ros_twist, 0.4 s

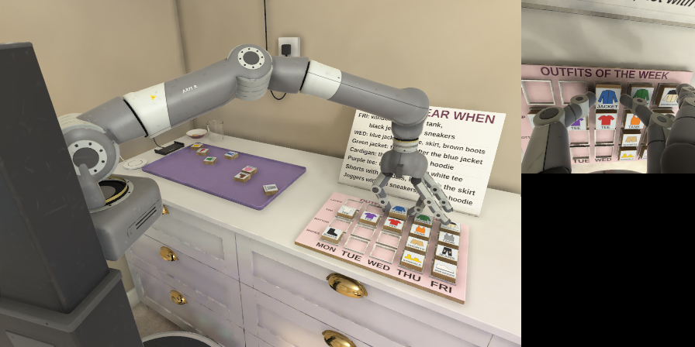R 422 -655 46, -1 -8 -100, -27 -96 7, 41, tips 0 -33 176, 30 115 164, 0 31 178, -30 114 166. Base. Camera -382 -500 533, 85 26 -45, 27 -96 -4

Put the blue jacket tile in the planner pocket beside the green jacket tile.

twist: {linear: {x: 0.000, y: 0.001, z: -0.013}, angular: {x: 0.00, y: 0.00, z: 0.00}}
gripper: {position: 0.026}
thumb: {thumb_x: 0.000, thumb_y: 0.000, thumb_z: 0.000}
index: {index_x: 0.000, index_y: 0.000, index_z: 0.000}
middle: {middle_x: 0.000, middle_y: 0.000, middle_z: 0.000}
ring: {ring_x: 0.000, ring_y: 0.000, ring_z: 0.000}
cmd_vel: {linear: {x: 0.000, y: 0.000}, angular: {z: 0.000}}
